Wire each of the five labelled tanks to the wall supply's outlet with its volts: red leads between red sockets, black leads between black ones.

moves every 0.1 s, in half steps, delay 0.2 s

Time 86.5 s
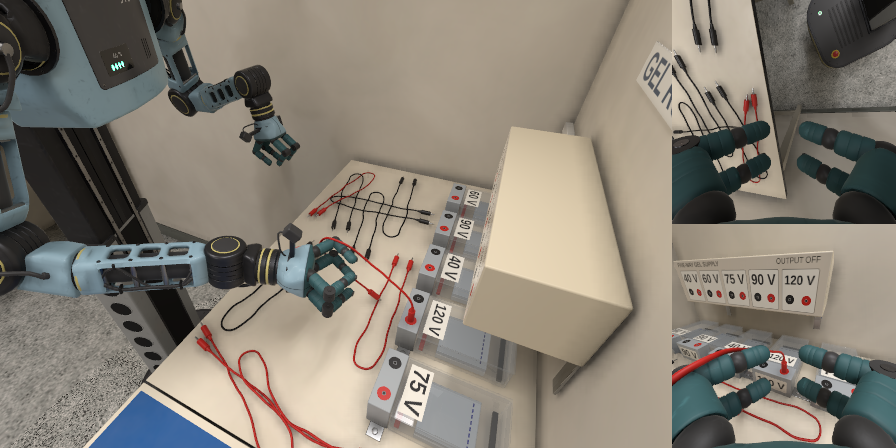C539 R510602343599510493493498400024t519480609i519520609m481520609r481479609e382579334 L462611455521597488420524554024t519520609i519480609m481480609r481521609e391579505

B532523502
B539528502
B539528503
Rt500500501 B532522502
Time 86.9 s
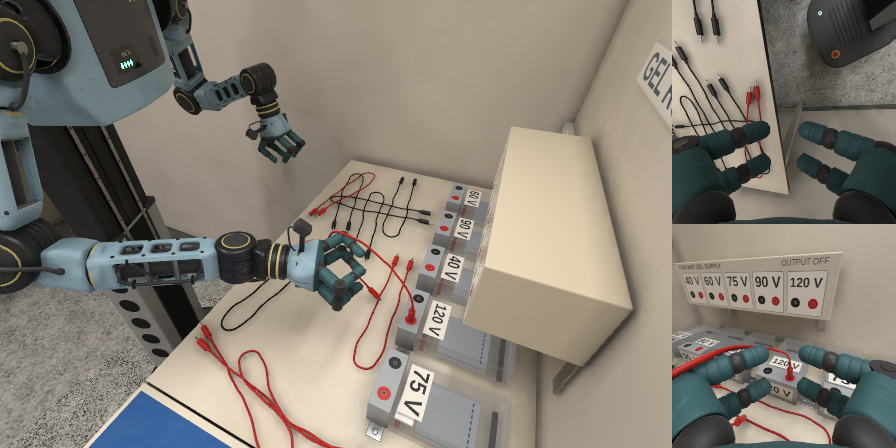C539 R516601347599509493493499400024t519480608i519520609m481520609r481479609e389579339 L467611459522597489420524554024t519520609i519480609m481480609r481521609e398579510

B518513501
Rt500501501
hold
hold
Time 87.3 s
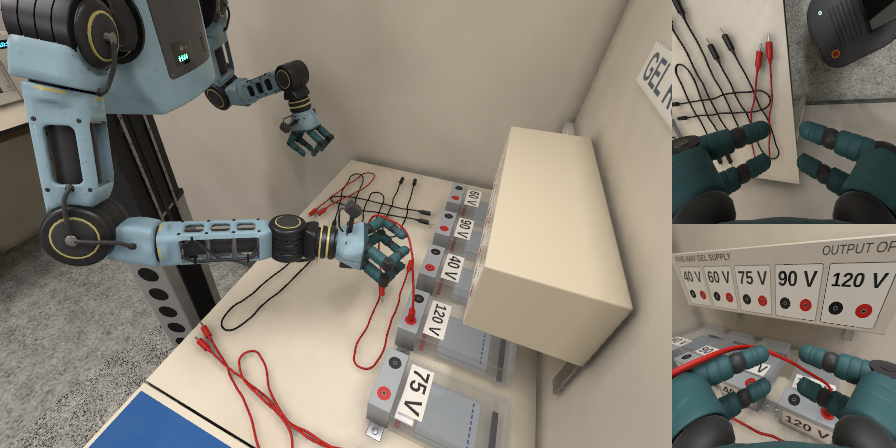C539 R534602359599510494494498400024t519480609i519520609m481520609r481479609e403579347 L484612470520597488419523553024t519520609i519480609m481480609r481521609e411579518

hold
hold
Rt500499500
hold
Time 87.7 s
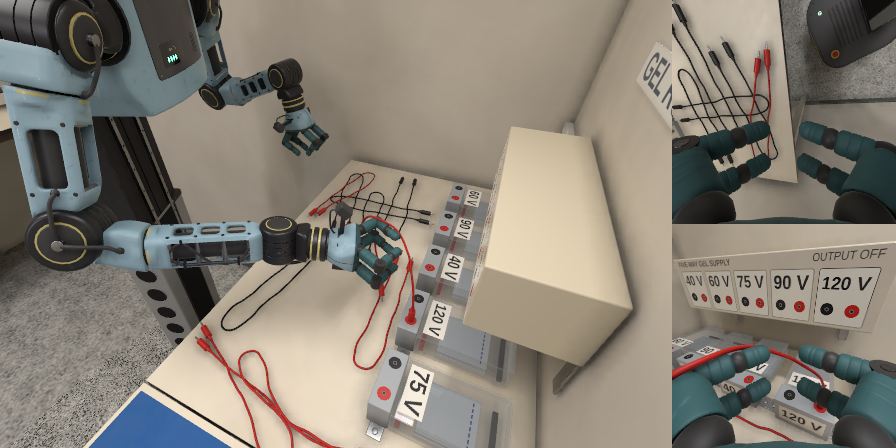C539 R530601356599509494494498400024t519480609i519520609m481520609r481479609e403579347 L481611468521597489419524554024t519520609i519480609m481480609r481521609e411579518

hold
hold
hold
R502500501 L502500501
